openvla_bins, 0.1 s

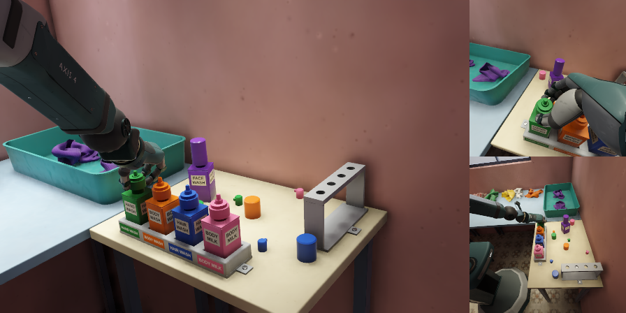R -203 50 904, -33 67 67, 70 -30 65, 30, tips 15 24 124, 24 68 126, 6 69 124. Base. Camera 1269, -7 -93 -35

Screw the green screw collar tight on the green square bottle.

128 128 128 123 125 121 40 127 124 129 128 131 129 128 131 129 128 128 128
